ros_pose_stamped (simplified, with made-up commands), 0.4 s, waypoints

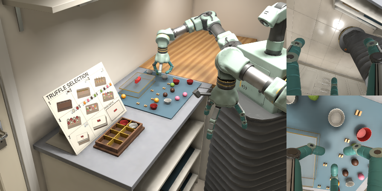R 207 -651 929, 0 1 -100, -38 92 0, 47, tips 0 -31 133, 27 15 132, -27 16 133. L 409 192 1158, 0 0 -100, 0 -100 0, 142, tips 0 82 147, 71 -41 147, -71 -41 147. Base. Camera 1008 903 1786, -35 -79 -50, -92 40 0
right_pose: {position: {x: 0.2069, y: -0.6510, z: 0.9287}, orientation: {x: -0.195, y: 0.981, z: 0.003, w: 0.002}}
right_gripper: {position: 0.0467}
right_thumb: {thumb_x: 0.0000, thumb_y: -0.0313, thumb_z: 0.1325}
right_index: {index_x: 0.0270, index_y: 0.0151, index_z: 0.1322}
right_middle: {middle_x: -0.0273, middle_y: 0.0161, middle_z: 0.1330}
left_pose: {position: {x: 0.4092, y: 0.1921, z: 1.1582}, orientation: {x: -1.000, y: 0.000, z: 0.001, w: 0.000}}
left_gripper: {position: 0.1421}
left_thumb: {thumb_x: 0.0000, thumb_y: 0.0820, thumb_z: 0.1466}
left_index: {index_x: 0.0711, index_y: -0.0411, index_z: 0.1465}
left_middle: {middle_x: -0.0711, middle_y: -0.0410, middle_z: 0.1465}
base: {forward: 0.0000, left: 0.0000, turn_left: 0.000}

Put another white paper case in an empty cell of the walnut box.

right_pose: {position: {x: 0.1538, y: -0.7094, z: 0.9155}, orientation: {x: -0.234, y: 0.972, z: -0.001, w: 0.001}}
right_gripper: {position: 0.0472}
right_thumb: {thumb_x: 0.0000, thumb_y: -0.0315, thumb_z: 0.1326}
right_index: {index_x: 0.0271, index_y: 0.0147, index_z: 0.1321}
right_middle: {middle_x: -0.0275, middle_y: 0.0162, middle_z: 0.1329}
left_pose: {position: {x: 0.4091, y: 0.1921, z: 1.1582}, orientation: {x: -1.000, y: 0.000, z: 0.000, w: 0.000}}
base: {forward: 0.0001, left: 0.0001, turn_left: 0.000}
